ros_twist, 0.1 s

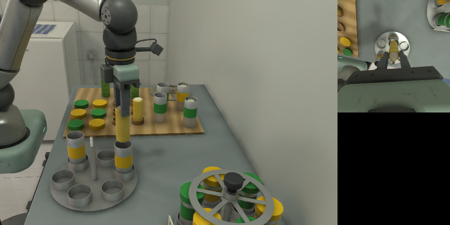R 456 -295 1067, 0 0 -100, 35 -94 0, 31. Base. Camera 466 -972 1414, 14 87 -47, 99 -13 5

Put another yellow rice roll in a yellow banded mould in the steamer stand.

twist: {linear: {x: -0.002, y: -0.002, z: -0.037}, angular: {x: 0.00, y: 0.00, z: 0.00}}
gripper: {position: 0.030}
cmd_vel: {linear: {x: 0.000, y: 0.000}, angular: {z: 0.00}}
